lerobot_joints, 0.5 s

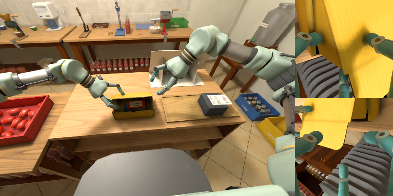R joints 92 46 -80 105 -90 83 -15, 479 -98 1081, -3 59 -81, -66 -62 -43, 73, tips 0 -45 147, 38 22 147, -39 22 146. L joints 92 46 -99 99 -80 65 -28, 502 114 981, -3 -60 -80, 61 -64 46, 74, tips 0 45 147, 39 -22 146, -39 -23 146. Torso joints 379. Base. Camera 106 -8 1413, 68 -6 -73, -9 -100 0
{"right_j1.pos": 92.3, "right_j2.pos": 45.6, "right_j3.pos": -80.1, "right_j4.pos": 104.6, "right_j5.pos": -89.8, "right_j6.pos": 83.5, "right_j7.pos": -15.1, "right_grip.pos": 51, "right_thumb_x.pos": 0.0, "right_thumb_y.pos": -44.8, "right_thumb_z.pos": 146.7, "right_index_x.pos": 38.3, "right_index_y.pos": 22.3, "right_index_z.pos": 146.5, "right_middle_x.pos": -38.8, "right_middle_y.pos": 22.0, "right_middle_z.pos": 146.4, "left_j1.pos": 91.9, "left_j2.pos": 46.0, "left_j3.pos": -98.7, "left_j4.pos": 99.3, "left_j5.pos": -80.1, "left_j6.pos": 65.1, "left_j7.pos": -27.6, "left_grip.pos": 52, "left_thumb_x.pos": 0.0, "left_thumb_y.pos": 45.1, "left_thumb_z.pos": 146.5, "left_index_x.pos": 39.1, "left_index_y.pos": -22.4, "left_index_z.pos": 146.2, "left_middle_x.pos": -39.3, "left_middle_y.pos": -22.7, "left_middle_z.pos": 146.4, "t1.pos": 379.0, "forward.pos": 0.0, "left.pos": 0.0, "turn_left.pos": 0.0}

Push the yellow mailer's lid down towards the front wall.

{"right_j1.pos": 95.3, "right_j2.pos": 32.8, "right_j3.pos": -80.7, "right_j4.pos": 106.6, "right_j5.pos": -93.2, "right_j6.pos": 78.1, "right_j7.pos": 2.5, "right_grip.pos": 51, "right_thumb_x.pos": 0.0, "right_thumb_y.pos": -44.1, "right_thumb_z.pos": 146.8, "right_index_x.pos": 38.6, "right_index_y.pos": 22.5, "right_index_z.pos": 146.6, "right_middle_x.pos": -39.0, "right_middle_y.pos": 22.2, "right_middle_z.pos": 146.4, "left_j1.pos": 91.9, "left_j2.pos": 45.9, "left_j3.pos": -98.7, "left_j4.pos": 99.4, "left_j5.pos": -80.1, "left_j6.pos": 65.1, "left_j7.pos": -27.6, "left_grip.pos": 51, "left_thumb_x.pos": 0.0, "left_thumb_y.pos": 44.9, "left_thumb_z.pos": 146.4, "left_index_x.pos": 38.2, "left_index_y.pos": -21.4, "left_index_z.pos": 146.1, "left_middle_x.pos": -39.2, "left_middle_y.pos": -22.5, "left_middle_z.pos": 146.8, "t1.pos": 379.3, "forward.pos": 0.0, "left.pos": -0.2, "turn_left.pos": 0.0}
